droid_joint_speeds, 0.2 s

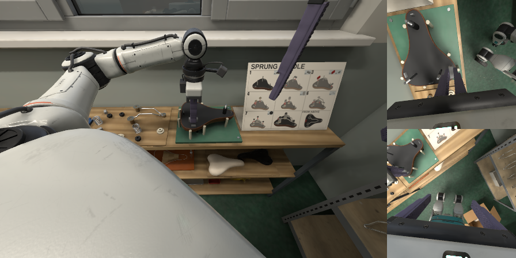R joints 139 7 -99 78 -43 98 -110, 372 10 352, 0 0 -100, 0 -100 0, 128. L joints 86 64 -75 109 92 -102 -2, 423 317 117, -1 1 -100, -74 -67 0, 13. Torso joints 278. Base. Camera 130 53 467, 51 46 -73, 67 -75 0

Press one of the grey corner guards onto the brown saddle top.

[0.00, 0.00, 0.00, 0.00, 0.00, 0.00, 0.00, 0.00, -0.14, 0.00, -0.06, 0.02, -0.13, 0.15, 0.02, 1.00, 0.000, 0.000, 0.000, 0.00]
